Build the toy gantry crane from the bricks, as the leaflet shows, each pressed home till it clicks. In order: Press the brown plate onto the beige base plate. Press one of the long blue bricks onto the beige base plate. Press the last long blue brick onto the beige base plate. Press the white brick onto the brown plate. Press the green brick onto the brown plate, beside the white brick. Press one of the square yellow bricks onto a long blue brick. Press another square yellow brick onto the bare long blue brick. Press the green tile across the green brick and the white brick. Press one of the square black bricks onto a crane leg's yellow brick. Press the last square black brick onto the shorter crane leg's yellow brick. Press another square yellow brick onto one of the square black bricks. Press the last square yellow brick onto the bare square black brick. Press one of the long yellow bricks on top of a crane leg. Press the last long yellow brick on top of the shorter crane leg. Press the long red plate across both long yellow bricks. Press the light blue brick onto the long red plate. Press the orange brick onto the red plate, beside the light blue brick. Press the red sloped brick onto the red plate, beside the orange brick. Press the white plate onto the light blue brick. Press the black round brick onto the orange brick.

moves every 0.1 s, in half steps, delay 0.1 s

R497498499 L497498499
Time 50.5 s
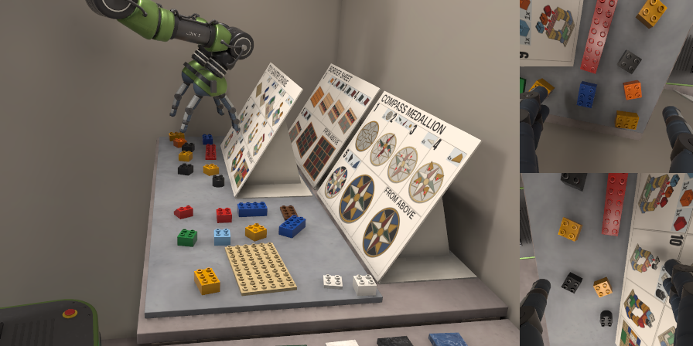C520 R467594595500600500595500531126t500425646i512574647m488574647e413509559 L453594639500600500405500469126t500575645i512426647m488426647e388509637

hold
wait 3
R496496498
hold
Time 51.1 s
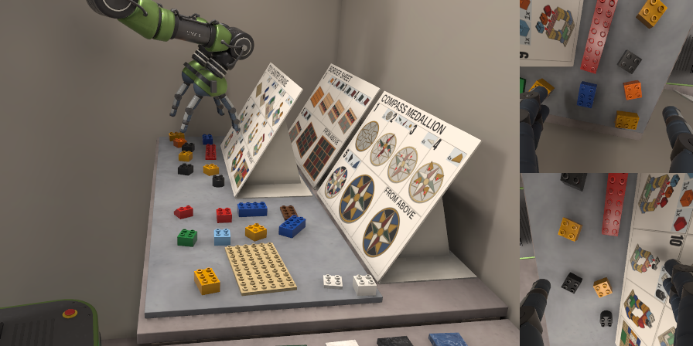C520 R467594595500600500595500531126t500425646i512574647m488574647e413509559 L453594639500600500405500469126t500575645i512426647m488426647e388509637

hold
hold
R499498498t500501500i500499500m500499500 L499498498501500497500t500499500i500501500m500501500
R508502502505504492500t500509500i500491500m500491500 L513496501502504492500t500491500i500509500m500509500
R521502503508512486500t500512500i500488500m500488500 L529494501505510482500t500488500i500512500m500512500
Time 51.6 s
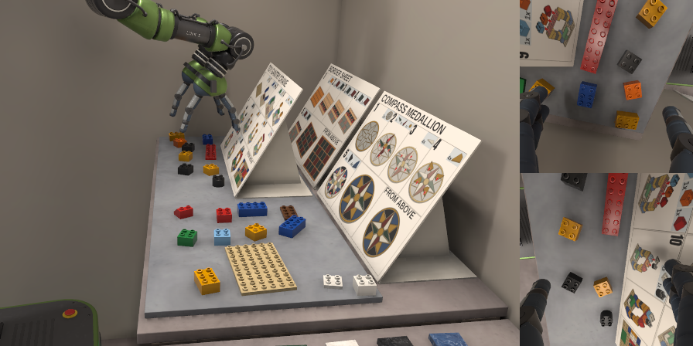C520 R467594595500600500595500531126t500425646i512573647m488573647e413509559 L453594639500600500405500469126t500575645i512426647m488426647e388509637

R524500492510526482500t500511500i500489500m500489500 L543480501508526476500t500489500i500511500m500511500
R526492477509538485500t500510499i500490499m500490499 L549464500512542471500t500489500i500511500m500511500
R523484457510548489500t500511500i500489500m500489500 L549448500516556469500t500489500i500511500m500511500
R524478445509556492500t500511500i500489500m500489500 L543440497521564470500t500489500i500511500m500511500
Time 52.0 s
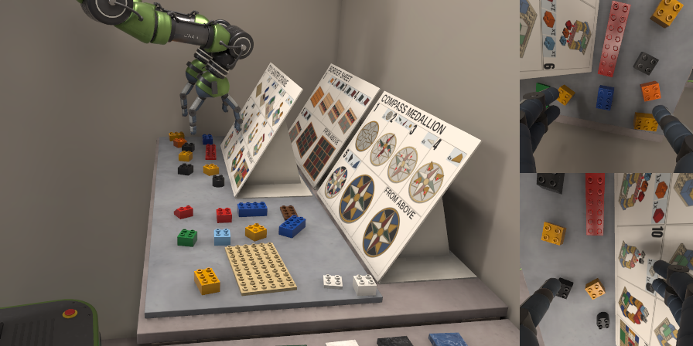C520 R471594594509600504598491518104t500439646i512560647m488560647e410513555 L460591639513599503402513482105t500562646i512440647m488440647e386510635

R523474436508560497500t500512500i500488500m500488500 L528436496523568473500t500498500i500501500m500501500
R523472431506562501500t500511497i500489496m500489496 L516436495527570479500t500486500i500511500m500511500
R524472429505562504500t500511493i500489492m500489492 L496436493528570485500t500499500i500501500m500501500
R523470427504562507500t500512487i500487486m500487486 L476440492529572489500t500486500i500511500m500511500
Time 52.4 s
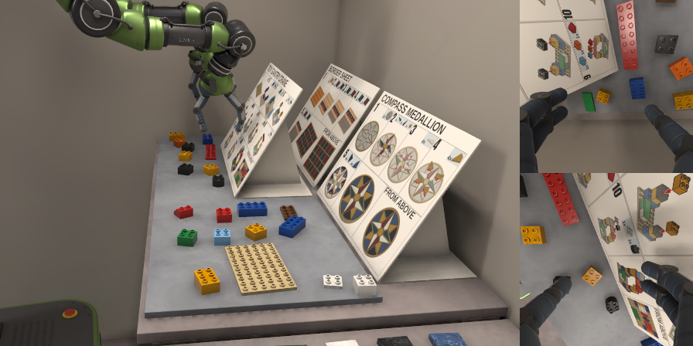C520 R476590584513599505598488482076t500453645i512546646m488546646e406518546 L467581639531595506408529525087t500552646i512448647m488448647e379516631

R520470423504562510500t500512486i500488487m500488487 L448448488529572498500t500502500i500500499m500500499
R518466423500562512500t500511490i500489491m500489491 L420456482530572503500
R516466419500562514500t500511495i500490496m500490496 L397462470529570508500i500497500m500497500
R516466419500562514500t500502498i500499498m500499498 L389462459526570512500t500502499
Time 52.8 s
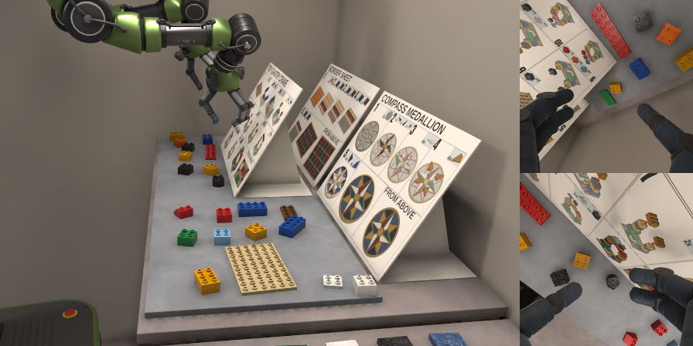C520 R480585570509600502584494447045t500468631i512530632m488530632e406520538 L460571637538592507429524566075t500547646i512454646m488454646e366525628

R520468423499560513500t500510495i500493497m500493497 L408456447521568515500
R528470428499560510500t500502499i500499500m500499500 L435452442518564517500
R537472434499562506500t500510496i500492498m500492498 L461458449509554518500
R543474437499564503500t500500503i500499502m500499502 L477470463503544517500
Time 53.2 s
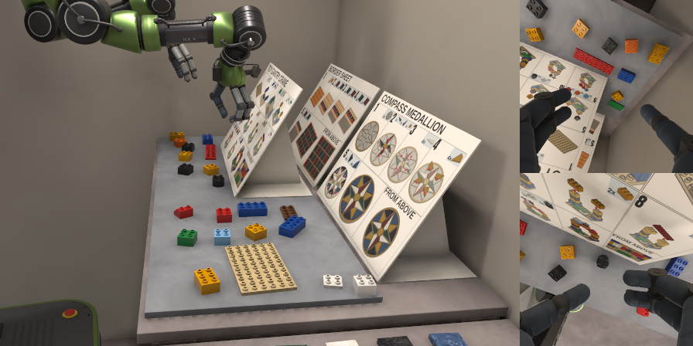C520 R483579557501600500560499420030t500476627i512524629m488524629e407520532 L444563629533594505461509592079t500548645i512452647m488452647e350531626

R547476440500562500500t500505499i500496499m500496499 L484484479500526512500
R548474441500562500500t500497503i500501502m500501502 L490492492
R548474444499562498500i500501501m500501501
R546472445499564498500
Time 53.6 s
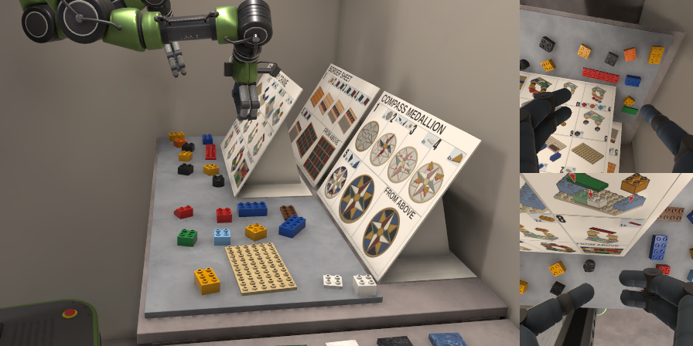C520 R492575545499600500525500403024t500479628i512521629m488521629e409519527 L441560623526596501480505598079t500548645i512452647m488452647e349531625

R545474444499564498500 L497500502500500500500
R547474442499562498500 L498500501
R548474441499562498500
R548474441499562498500 L498498501
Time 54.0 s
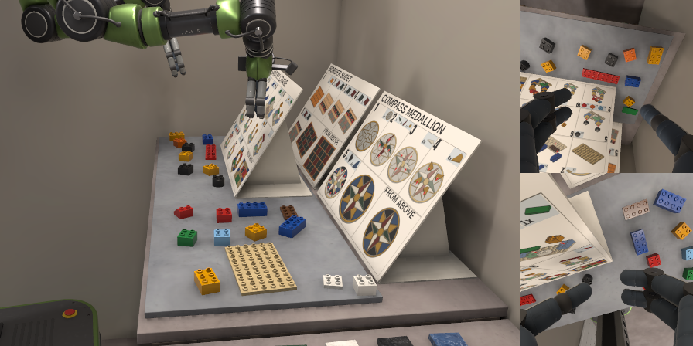C520 R500571535499600500486500401029t500476630i512522631m488522631e411517523 L441560623526597501480505598079t500549645i512452647m488452647e349531625

R548474444499562498500
R545476444499562498500
R546474445499562498500
R543476447499560498500
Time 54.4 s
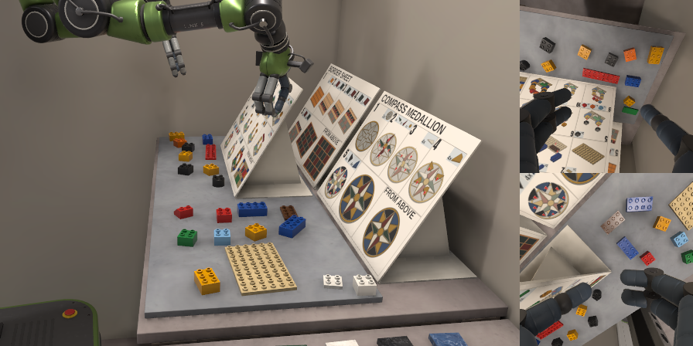C520 R510566523499600500446500416029t500476630i512522631m488522631e415514518 L441559623526597501480505598079t500549645i512452647m488452647e349531625

R539476452499554498500
R532480461499544498500
R524484471499534498500
R516488480499522498500
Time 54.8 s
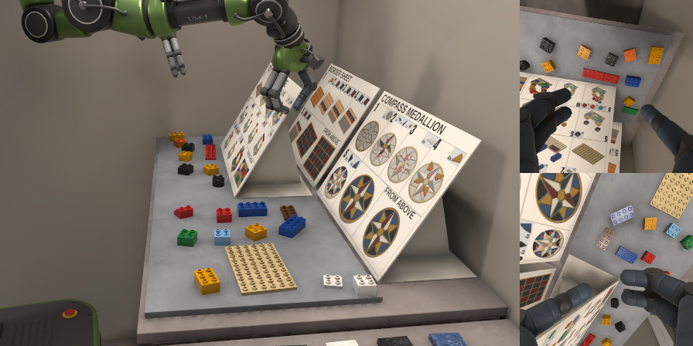C520 R516563516499600500424499435029t500476630i512522631m488522631e418512517 L441559623526597501480505598079t500549645i512452647m488452647e349531625

R507492489499512498500
hold
R497498499500502500500
hold
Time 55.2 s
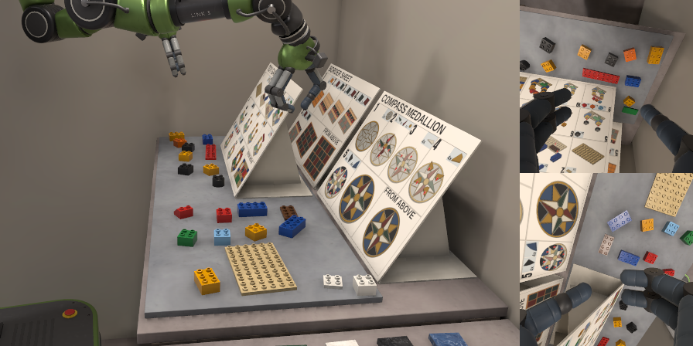C520 R519562513500600500418500443029t500476630i512522631m488522631e419511516 L441560623526597501480505598079t500549645i512452647m488452647e349531625

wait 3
R495496503
R493494504 L494498501
hold
hold
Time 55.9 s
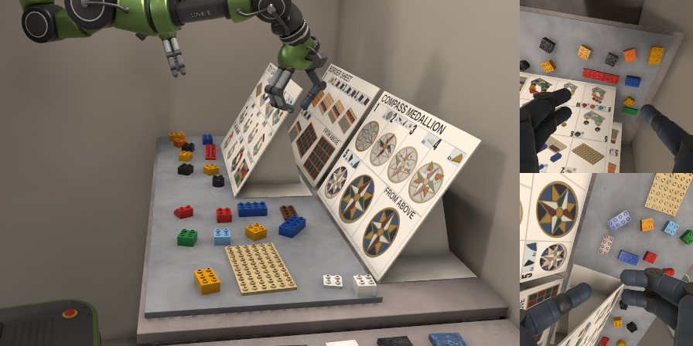C520 R519562513500600500418500443029t500476630i512522631m488522631e418511516 L441559623526597501480505598079t500549645i512452647m488452647e349531625

hold
hold
R498500501 L498500501
R497508499e503508501 L498508501e504508500
R496520500e503520501 L498522501e504522500
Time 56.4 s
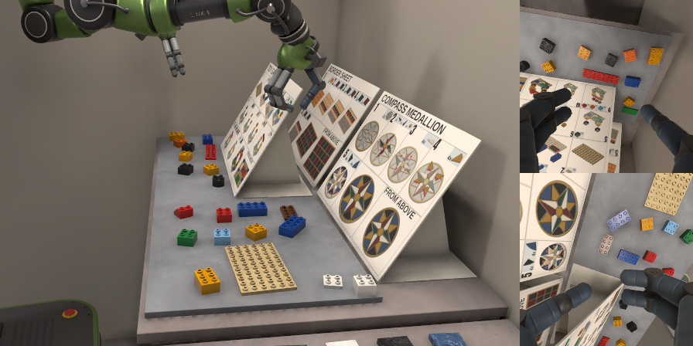C520 R519562513500600500418500443029t500476630i512522631m488522631e419511516 L440560623526597501480505598079t500549645i512452647m488452647e349531625

R496536500e503536501 L497536502e504538500
R497548502e503544501 L497550502e503546501
R498560501e503548501 L497560502e500550500
R498556501e503548501 L498558501e500550500
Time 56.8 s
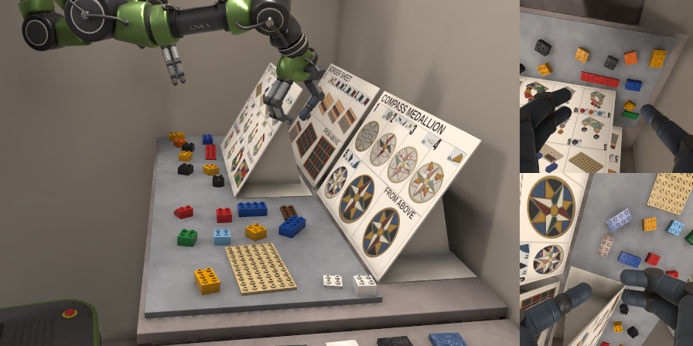C520 R518569513500600500418500443029t500476630i512522631m488522631e418517516 L440567623526597501480505598079t500549645i512452647m488452647e349537625

R497552502e503548501 L498554501e503550501
R497546502e503548501 L498548501e504550500
R497548502e503548501 L497550502e503550501
R498548501e503548501 L497550502e503550501
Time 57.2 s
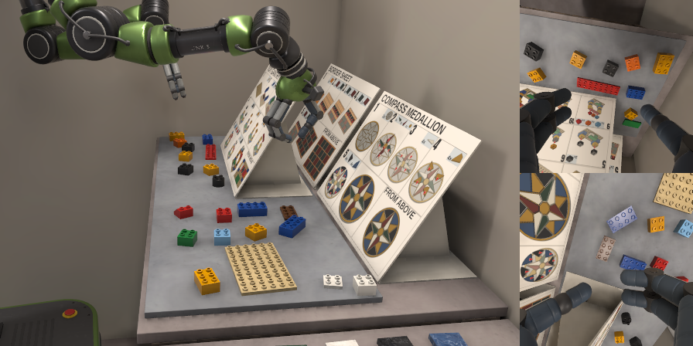C520 R518579513500600500418500443029t500476630i512522631m488522631e418526516 L441577623526597501480505598079t500549645i512452647m488452647e349546625

R498548501e503548501 L497550502e503550501
R498548501e503548501 L498550501e504550500
R497548502e503548501 L498548501e504550500
R497546502e503548501 L497548499e504550500
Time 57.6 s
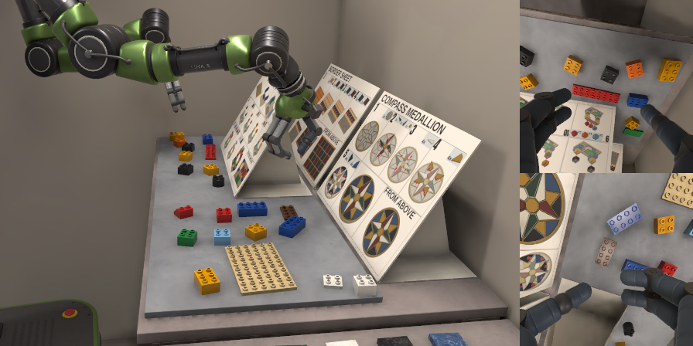C520 R519588513500600500418500443029t500476630i512522631m488522631e418535516 L440586624526597501480505598079t500549645i512452647m488452647e348555625

R497546502e503548501 L496548500e503550501
R497546499e503548501 L497548502e503550501
R497548499e503548501 L497548502e504550500
R497546499e503548501 L498546501e504550500
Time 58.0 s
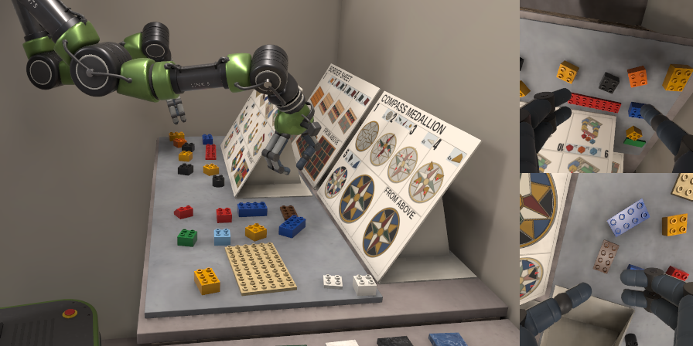C520 R519597513500600500418500443029t500476630i512522631m488522631e418544516 L440595623526597501480505598079t500549645i512452647m488452647e348564625

R497540502e503548501 L498540501e506550499
R497528502e503540501 L498530501e506540499
hold
hold
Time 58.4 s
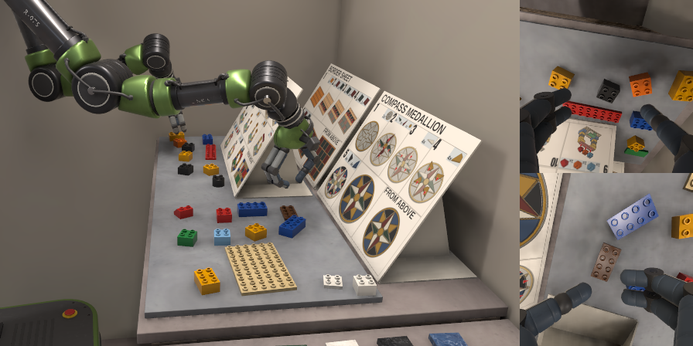C520 R519604513500600500418500443029t500476630i512522631m488522631e418554516 L441601623526597501480505598079t500549645i512452647m488452647e349573625

hold
hold
hold
hold
R500508500500514500500
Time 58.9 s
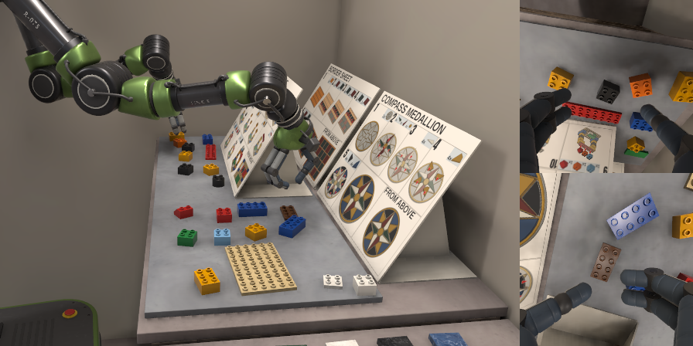C520 R518604513500600500418500443029t500476630i512522631m488522631e418554516 L440602623526597501480505598079t500549645i512452647m488452647e349573625

R501518502500530500500
R499530503500548500500
R499534503499556498500
R499534503499556498500
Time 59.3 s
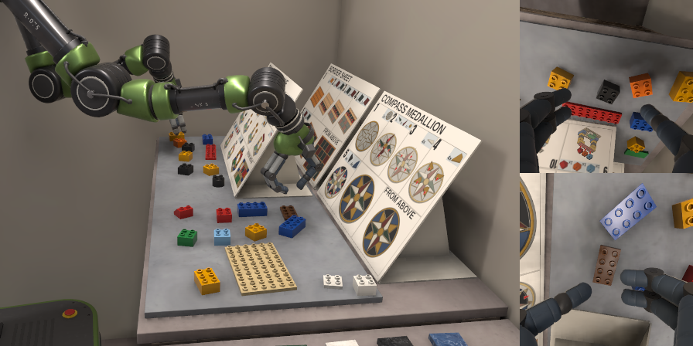C520 R519608513499600500408499460029t500476630i512522631m488522631e417554517 L440602623526597501480505598079t500549645i512452647m488452647e349573625

R499528503499548498500
R498518501499530498500
R498506501499514498500
hold
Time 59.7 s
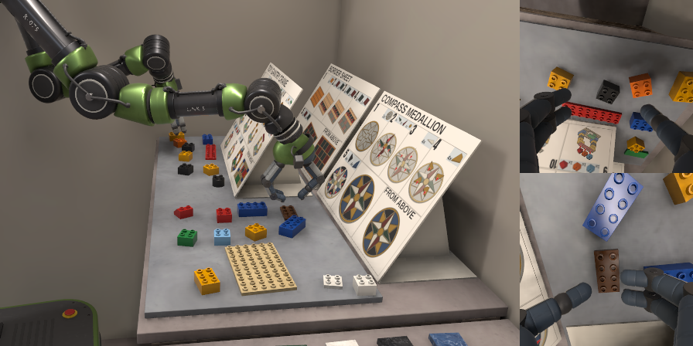C520 R519613513500600500401500485029t500476630i512522631m488522631e415556519 L440602624526597501480505598079t500549645i512452647m488452647e349573625

hold
hold
R492518503
R489536505500498500500
R489544505
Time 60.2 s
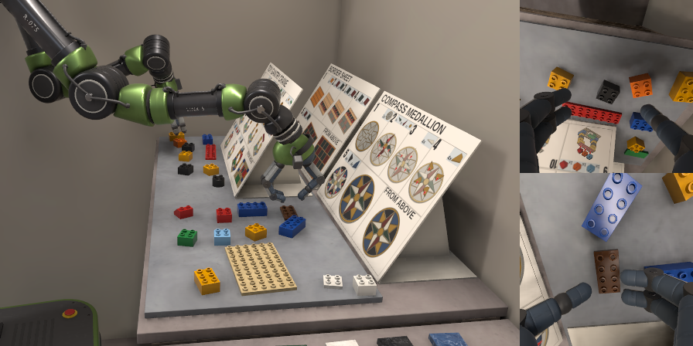C520 R519614513500600500401500485029t500476630i512522631m488522631e415557520 L440602623526597501480505598079t500549645i512452647m488452647e349573625

R494532501
R496518500
hold
hold
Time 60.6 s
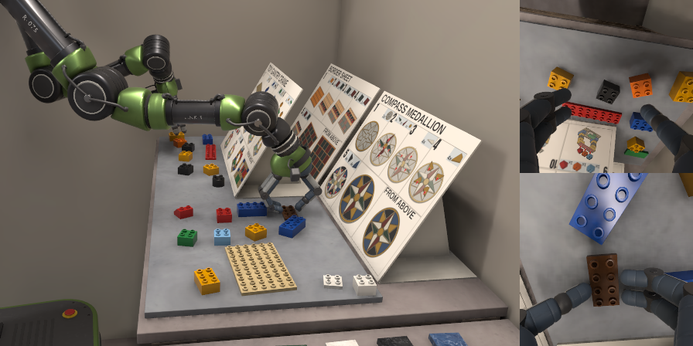C520 R518620514500600500401500485029t500476630i512522631m488522631e414557520 L440602623526597501480505598079t500549645i512452647m488452647e349573625

hold
hold
Rt500505500i500495500m500495500
hold
Rt500505500i500495500m500495500
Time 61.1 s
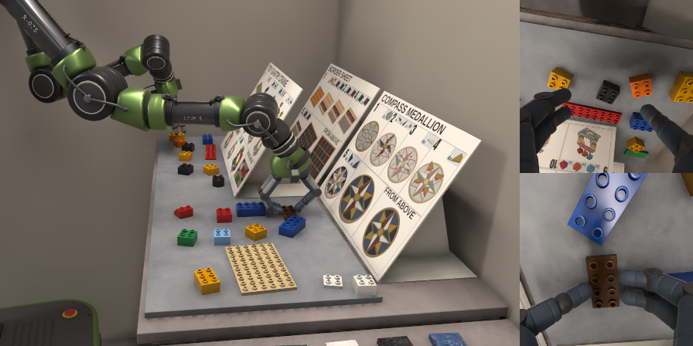C520 R518620514500600500401500485025t500478630i512521631m488521631e414557520 L440602623526597501480505598079t500549645i512452647m488452647e349573625

Rt500505500i500495500m500495500
Rt500505500i500495500m500495500
Rt500503500i500498500m500498500
R498498501t500502498i500498499m500498499
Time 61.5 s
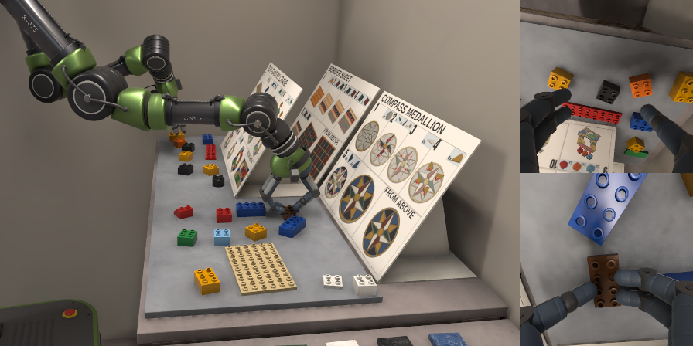C520 R518620514500600500401500485017t500482631i512517632m488517632e414557520 L440602623526597501480505598079t500549645i512452647m488452647e349573625

Rt500505496i500497497m500497497
Rt500506496i500496497m500496497
Rt500506497i500496498m500496498
Rt500505498
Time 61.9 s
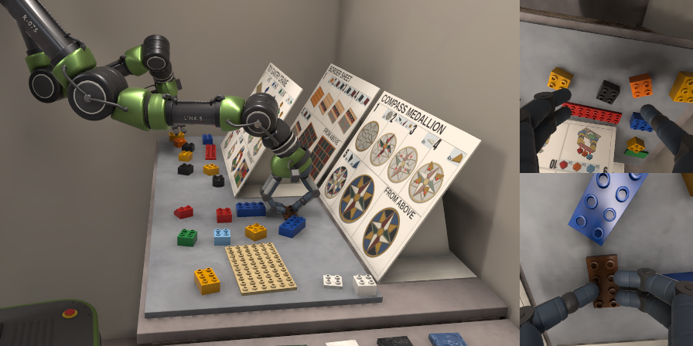C520 R518620514500600500401500485015t500484629i512516630m488516630e414557520 L440602623526597501480505598079t500549645i512452647m488452647e349573625

hold
hold
hold
R498482501
R497468495500498500500
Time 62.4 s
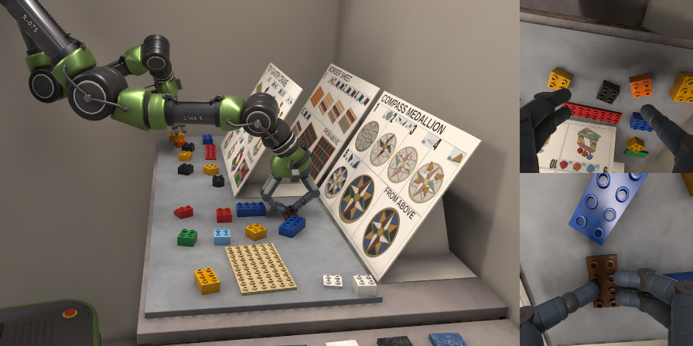C520 R518620514500600500401500485015t500484629i512516630m488516630e414557520 L440602623526597501480505598079t500549645i512452647m488452647e349573625

R494454471
R488454444
R484464414500498500500
R482478396500496500500
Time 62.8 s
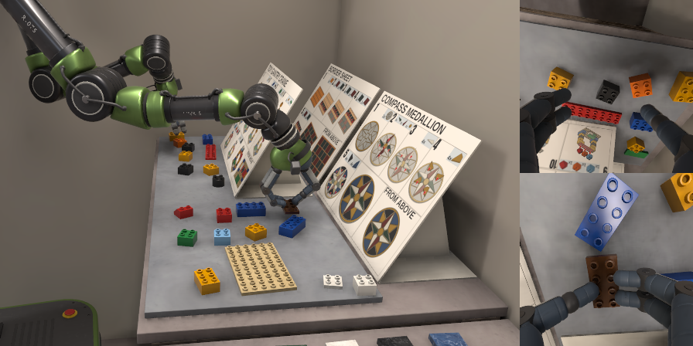C520 R517614509500600500401500484015t500484629i512516630m488516630e414557518 L440602624526597501480505598079t500549645i512452647m488452647e349573625

R483488386
R482492384497496499500
R482492384497496499500
R481492387499496498500
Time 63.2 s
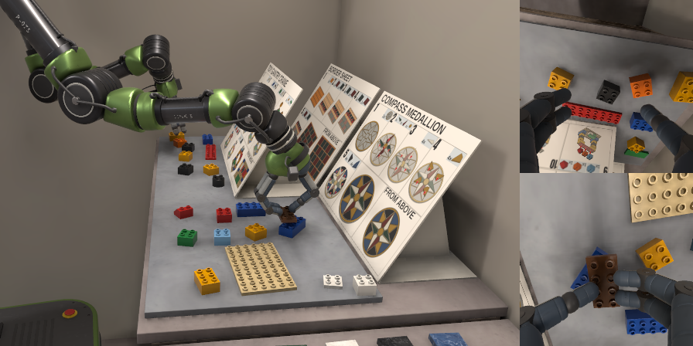C520 R514611488500600500402500481015t500484629i512516630m488516630e413556508 L440602623526597501480505598079t500549645i512452647m488452647e349573625

R481492387500496500500
R481494387500496500500
R482502393
R484510404499496498500
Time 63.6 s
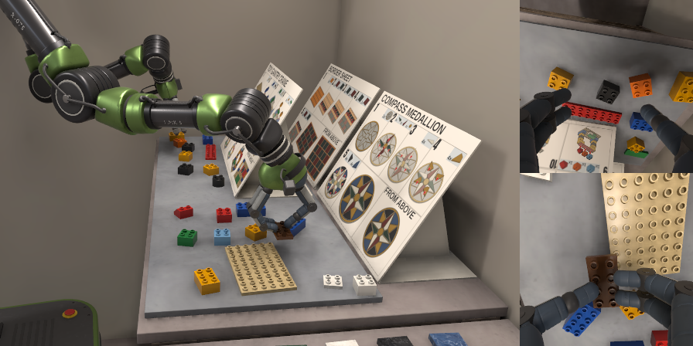C520 R511611470500600500402500479015t500484629i512516630m488516630e414553501 L440602623526597501480505598079t500549645i512452647m488452647e349573625

R486520433
R490522461
R495516484
hold
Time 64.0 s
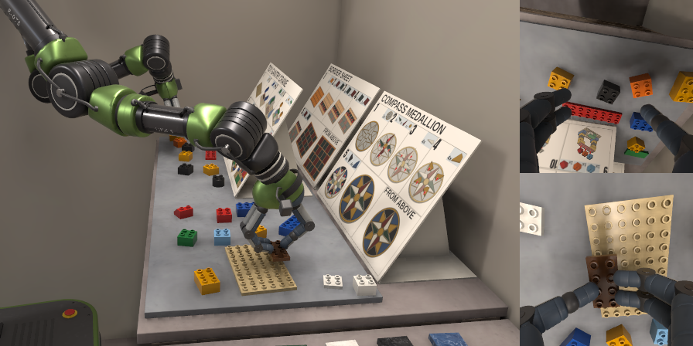C520 R509614456501600500403500477015t500484629i512516630m488516630e416549494 L440602623526597501480505598079t500549645i512452647m488452647e349573625

hold
hold
R497504502501498497500t500507497
R497512502502498496500t500507496i500495498m500495498
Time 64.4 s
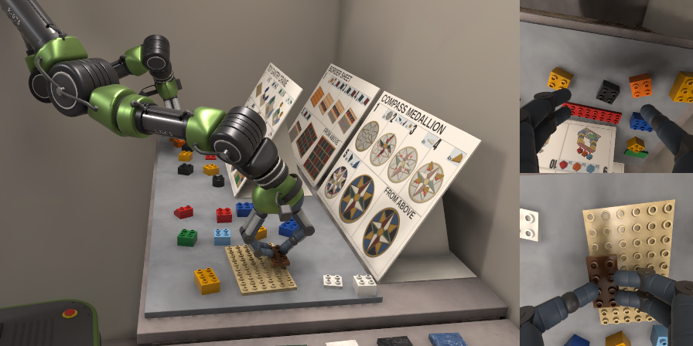C520 R509615456501600499403501478015t500484629i512516630m488516630e416549493 L440602624526597501480505598079t500549645i512452647m488452647e349573625

R497514502
R497512502
R495504503
R492504505
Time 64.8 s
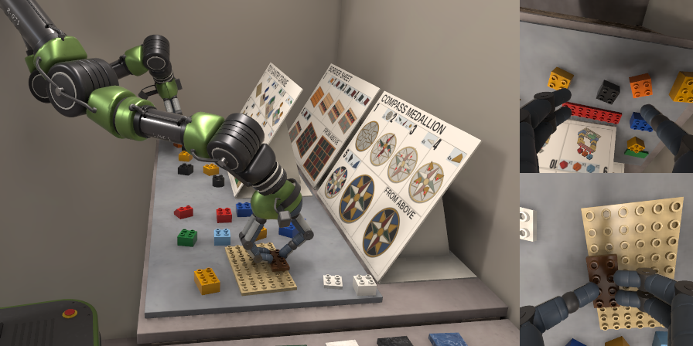C520 R509617456502600500403502477014t500484629i512516630m488516630e416549493 L440602623526597501480505598079t500549645i512452647m488452647e349573625

R492514505
R495524503
R495528503
R494528501
